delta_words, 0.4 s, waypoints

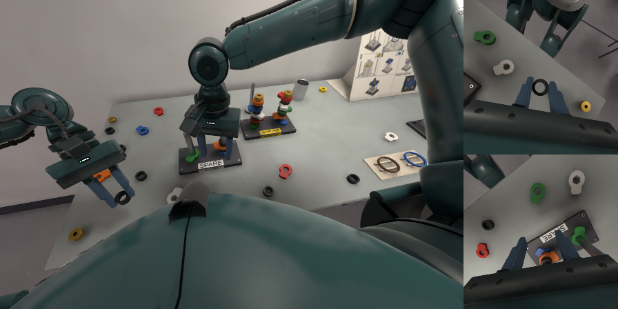R -40 320 243, -2 99 -16, -99 0 14, 54. L -255 343 135, 35 82 -45, -79 0 -62, 29. Base. Head -11 53. Camera 426, 0 80 60, 100 0 0

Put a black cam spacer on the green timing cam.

R left 19 down 63 near 98 tipaway 9 cw 16 tipright 3 L right 86 up 65 away 107 ccw 9 close 29 B500500500 E500499
